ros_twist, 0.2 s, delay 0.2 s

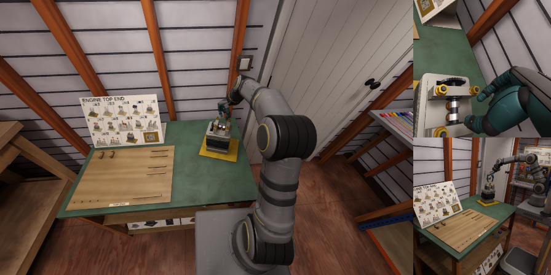R 565 34 255, -13 -8 -99, 86 49 -15, 15, tips 13 20 104, 13 59 105, 5 37 62. Base. Camera 17 154 745, 65 -4 -76, -6 -100 0

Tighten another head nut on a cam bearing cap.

twist: {linear: {x: 0.028, y: -0.046, z: -0.004}, angular: {x: 0.20, y: -0.14, z: 1.18}}
gripper: {position: 0.015}
thumb: {thumb_x: 0.000, thumb_y: 0.000, thumb_z: 0.000}
index: {index_x: 0.000, index_y: 0.000, index_z: 0.000}
middle: {middle_x: 0.000, middle_y: 0.000, middle_z: 0.000}
cmd_vel: {linear: {x: 0.000, y: 0.000}, angular: {z: 0.00}}
